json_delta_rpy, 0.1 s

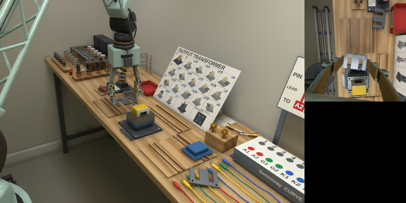R 641 462 101, 3 2 -100, 98 -17 3, 95. Camera 104 -513 639, 52 73 -45, 83 -56 5

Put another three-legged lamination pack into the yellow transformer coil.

{"arm": {"position": {"x": 2.8, "y": -12.2, "z": -1.1}, "rotation": {"roll": 0.0, "pitch": 0.5, "yaw": 2.3}, "grip": 0.51}}
